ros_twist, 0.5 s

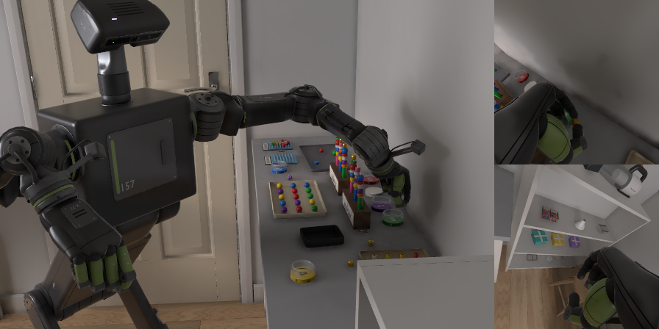R 390 -285 239, 0 1 -100, 99 16 0, 13, tips 17 27 106, 18 67 107, 7 44 74, -10 40 66, -21 39 60. L 412 544 88, 25 6 -97, 26 -97 0, 2, tips 18 -34 106, 18 -59 108, 7 -44 69, -10 -41 61, -21 -40 55. Base. Camera 1013 -620 660, -66 67 -34, 72 69 -4

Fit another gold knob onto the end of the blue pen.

right_twist: {linear: {x: -0.001, y: 0.000, z: 0.001}, angular: {x: 0.00, y: 0.00, z: 0.00}}
right_gripper: {position: 0.013}
right_thumb: {thumb_x: 0.000, thumb_y: 0.000, thumb_z: 0.000}
right_index: {index_x: 0.000, index_y: 0.000, index_z: 0.000}
right_middle: {middle_x: 0.000, middle_y: 0.000, middle_z: 0.000}
right_ring: {ring_x: 0.000, ring_y: 0.000, ring_z: 0.000}
right_little: {little_x: 0.000, little_y: 0.000, little_z: 0.000}
left_twist: {linear: {x: -0.107, y: 0.023, z: 0.185}, angular: {x: 0.04, y: 0.01, z: -0.07}}
left_gripper: {position: 0.000}
left_thumb: {thumb_x: 0.000, thumb_y: 0.000, thumb_z: 0.000}
left_index: {index_x: 0.000, index_y: 0.000, index_z: 0.000}
left_middle: {middle_x: 0.000, middle_y: 0.000, middle_z: 0.000}
left_ring: {ring_x: 0.000, ring_y: 0.000, ring_z: 0.000}
left_little: {little_x: 0.000, little_y: 0.000, little_z: 0.000}
cmd_vel: {linear: {x: 0.000, y: 0.000}, angular: {z: 0.000}}
